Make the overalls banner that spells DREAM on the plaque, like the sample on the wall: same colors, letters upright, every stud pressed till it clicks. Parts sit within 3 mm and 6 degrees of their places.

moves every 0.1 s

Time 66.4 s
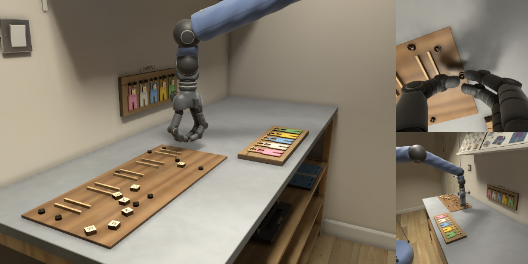C516 R492597546500600500576500566004t500485658i515514660m485509659e592463525

R549489529
R555496533
R556498534
R556498532
R555498532
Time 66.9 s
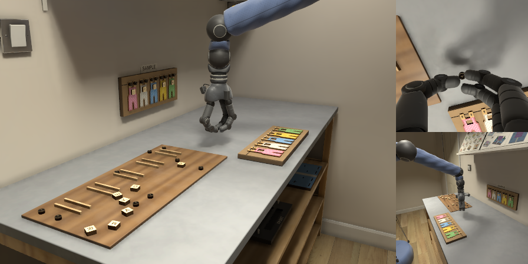C516 R521593564500600500575500566004t500485658i515514660m485509659e617460534

R556498533e539499509
R557498533e537498507
R556498533
R555497533
R556499532
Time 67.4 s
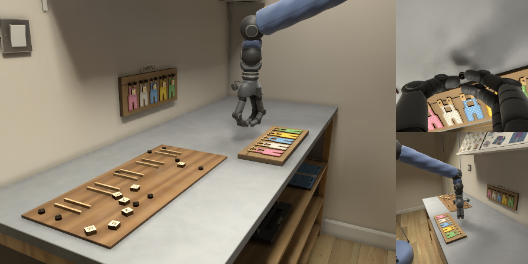C516 R551593583499600500575501566004t500485658i515514660m485509659e641458538

R555499532
R555498532
R550498530e524501501
R544499526
R535501519
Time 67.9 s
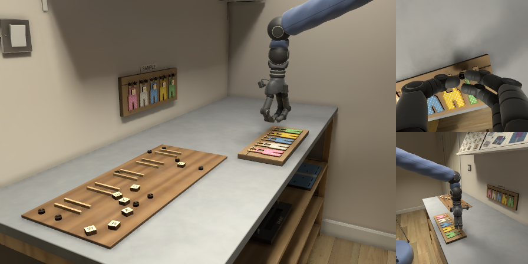C516 R579593600499600500575501566004t500485658i515514660m485509659e658458539

R522505512
R512507506
hold
hold
hold
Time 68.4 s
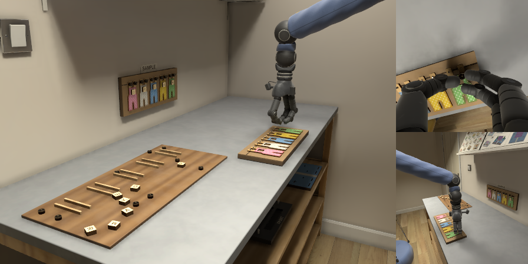C516 R585596604500600500575500566004t500485658i515514660m485509659e661460539

R501498499
hold
R497501501
R494503502
R495503501
